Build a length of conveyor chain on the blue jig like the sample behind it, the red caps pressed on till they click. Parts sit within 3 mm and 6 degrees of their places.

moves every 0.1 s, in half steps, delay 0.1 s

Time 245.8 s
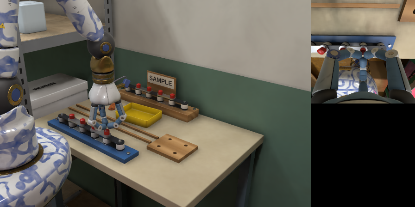C524 R466616470500600501536501407004t500489632i508505633m491505632e425487444

Rt500505500i496498500m504498500
Rt500501500i498499499m502499499
R500504500t500503498i496497497m504498497
R500510500i495497496m505497496
R500514500
R500516500i495497497m505498497
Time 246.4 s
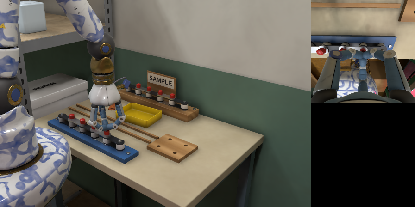C524 R466618470500600501536501407000t500492633i507504634m493504633e425488445

R499516499
R500522500t500509494i488493491m512494491
R500526500t500515490i481489484m519490484
R499530501t500518487i477487479m523488479
R500530500t500516489i479487481m522489482
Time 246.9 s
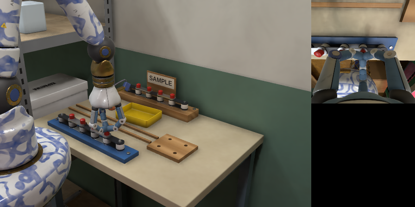C524 R466619470500600501536501407000t500493630i505504630m494503630e426488448

Ri479487482
R503502503500500500500m522489483
hold
Ri479487480m522489481
hold
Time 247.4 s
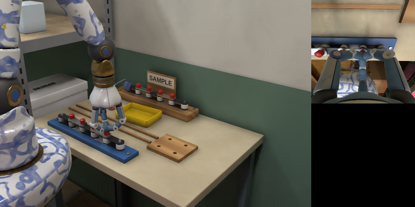C524 R466619470500600501536501407000t500494631i505503632m494502631e426489447

R500506500
R500504500
hold
R500500500t500515488i480488479m521490480
Rt500514488
R500496500t500515488
R497486500
R491478505
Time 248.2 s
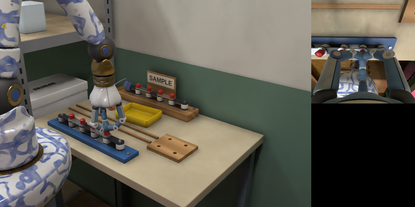C524 R466618470500600501536501407000t500494631i505503632m494502631e426488446

R474480519499500501500m521489480
R456486532t500516488i479487479m522489480
R452498536
R458508531t500513489i481489482m519491483
R474518519t500509492i486492487m515494488
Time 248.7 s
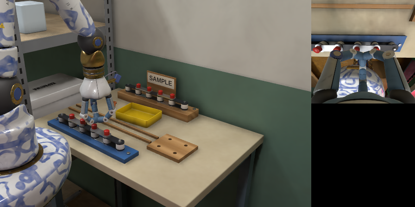C524 R457615477500600500536500407000t500494632i505503632m494502632e421487443

R488520508t500505495i491495492m510497492
R497518503t500501498i496499497m504500497
R500516500t500499500i499500499m502502499
R500516500500500500500t500499500
R500520500t500503498i494496496m507498496
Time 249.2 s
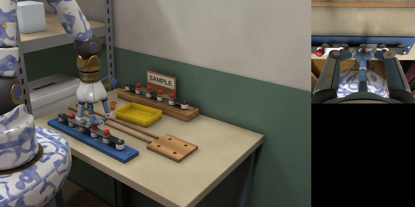C524 R455619479500600501536501407000t500493631i505504631m493503630e422488448

R500524500t500510494i486492489m515493490
R500526500499500501500t500515490i480488482m521490483
hold
Rm521489484
hold
Rt500515491i480487483
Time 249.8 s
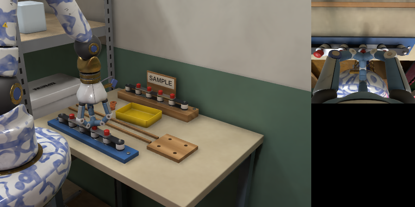C524 R455620479501600500535500406000t500494629i505504629m493503629e422488449

R497520500t500515492i480487484
R499506499t500510495i486491490m516492490
R497490500t500501501i496497499m505498499
R490478507t500496502i504501502m498502502
R478470517t500495502m497503502
R459480532t500497501
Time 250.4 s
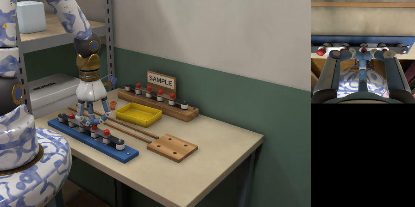C524 R454617480500600500535500407000t500492632i506504632m493503631e421488446

R450498540t500503500i497498500m503499500
R459512532t500505500m504498500
R477520519t500505500i496497500
R490522507t500501499i498499499m501499499
R499518501t500503498i495497497m504498497
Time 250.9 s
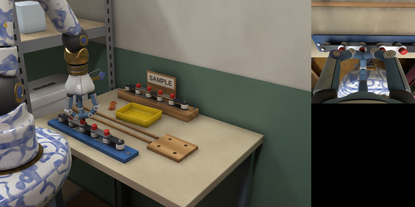C524 R444617488500600500536499407000t500492633i507504634m493504633e417488448

R499516499t500503498
R500522500t500510494i487492491m513493491
R500526500t500515489i480488482m520489483
R499530499t500518487i477486479m523487479
R499528499t500516489i479487481m521488481
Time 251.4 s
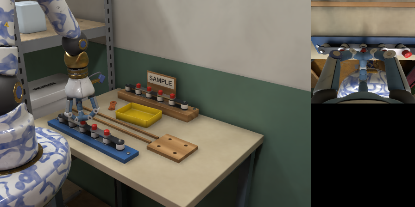C524 R444619488500600500535500406000t500494630i505504630m494504631e418489451

Ri479487482m521488482
hold
hold
R499510499t500515490
R497492500t500510494i485491489m515491489
R490480507t500501499i496497497m504498497
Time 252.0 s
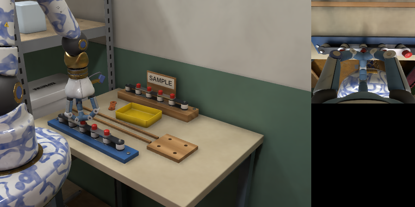C524 R444619488500600500536500407000t500494631i505504631m494503631e418489450

R478472515t500496501i504502501m497502501
R460480531t500495501m496503501
R449494542t500503501i498499501m502499501
R457510533t500503499i497498499m503498499
R478520517t500508495i490494493m510494493
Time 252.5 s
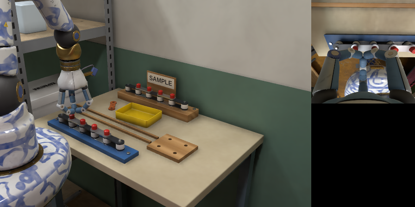C524 R436615494500600500536500407003t500490633i508505632m492505633e414488449

R493522507t500510492i487493489m513493489
R497518503t500505497i493496495m508496495
R500516500t500502499i498499499m504498498
R501518499t500507496i491494493m510494493
R500524500t500513491i484490486m517490485
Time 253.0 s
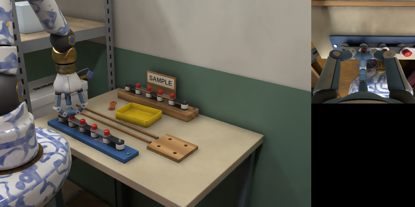C524 R433619497500600500535500407000t500493631i505503631m494503631e413489454

R500528500t500516488i480488481m521488480
Ri480488482m520489482
Rt500515490i480488483
hold
hold
R500508497
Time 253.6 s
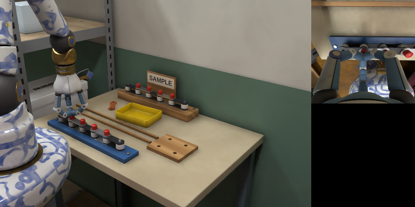C524 R433619497501600501535500406000t500494630i505504630m494503630e413490454

R500486497m520489483
R504450496t500505495i490493492m511494492
R510414493t500485505i510505504m490506504
R520402487t500472508i526514508m475515508
R533404483t500474507i526516508m474516508
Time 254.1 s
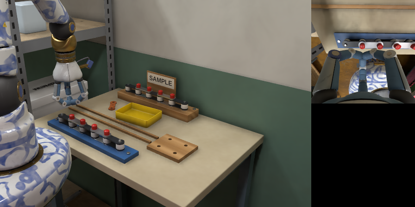C524 R435607496500600501536500407004t500488633i508504632m492504633e414487444

R541416479t500481504i521512505m480512505
R542432478t500491501
R533454483
R522472488
R510488493
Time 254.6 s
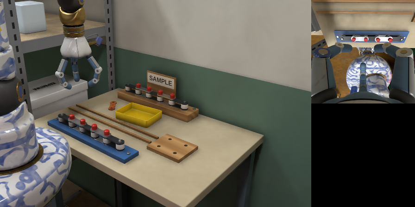C524 R444589491500600500536501407059t500463639i533518639m468518639e417484426

hold
hold
hold
hold
hold
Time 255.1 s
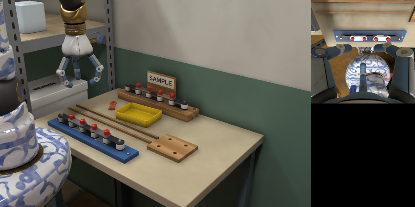C524 R445588491500600500536500407059t500462639i533519639m468519639e417484425

hold
hold
hold
hold
hold
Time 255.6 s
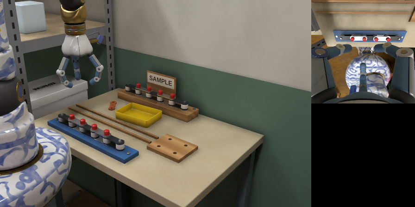C524 R445588491500600500536500407059t500462639i533519639m468519639e417484425

done
